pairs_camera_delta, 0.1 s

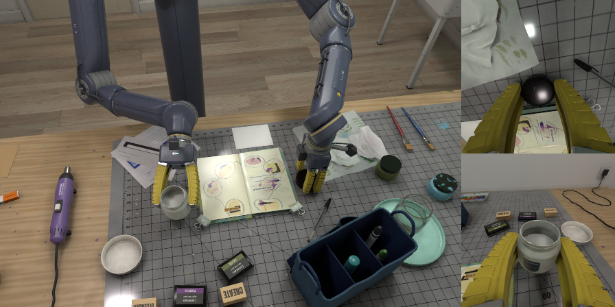R -138 130 922, -1 96 -28, -100 1 9, 68. L 223 72 1061, 0 62 79, 10 78 -62, 58. Camera 891, 1 -62 -79

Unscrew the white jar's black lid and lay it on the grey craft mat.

R: position x=-34 y=+17 z=-10 rotation rx=+1.1 ry=+1.1 rz=+0.4 grip=-14 | L: position x=+0 y=+0 z=+0 rotation rx=-0.1 ry=+0.0 rz=+0.0 grip=+19
